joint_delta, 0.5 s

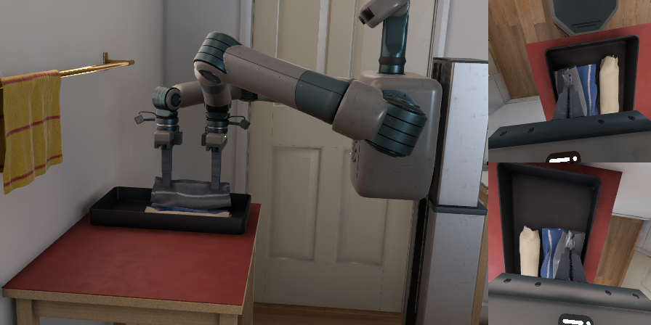R joints 93 33 -96 88 92 -85 -125, 670 -186 87, 0 0 -100, 1 -100 0, 3. L joints 109 -12 -116 84 114 -64 87, 519 -188 87, 1 0 -100, -1 100 0, 3. Torso joints 626. Base. Camera 275 1408 539, 10 -97 -23, -99 -11 3

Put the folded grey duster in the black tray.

R473465494488479523526502 L483531471549464536520501 B500500500
